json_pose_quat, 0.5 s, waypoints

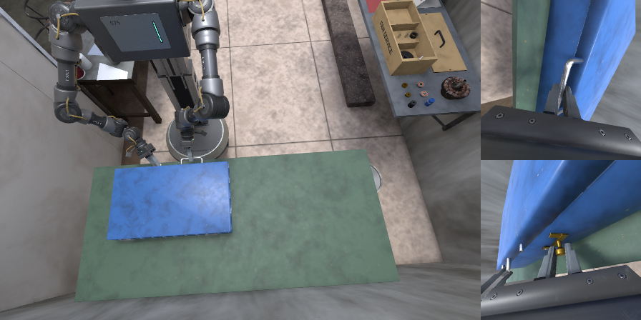R 493 -102 62, 69 47 -55, -2 -75 -66, 18. L 489 102 116, 72 -2 -69, 69 0 72, 10. Base. Camera 952 371 1333, -34 0 -94, 7 100 -3
{"right": {"position": [0.493, -0.102, 0.062], "rotation": [0.326, -0.869, 0.139, -0.345], "gripper": 0.018}, "left": {"position": [0.489, 0.102, 0.116], "rotation": [0.283, 0.654, 0.647, 0.272], "gripper": 0.010}, "base": [0.000, 0.000, 0.000]}

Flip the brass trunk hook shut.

{"right": {"position": [0.494, -0.099, 0.079], "rotation": [0.260, -0.891, 0.113, -0.354], "gripper": 0.015}, "left": {"position": [0.490, 0.102, 0.112], "rotation": [0.279, 0.659, 0.644, 0.271], "gripper": 0.007}}
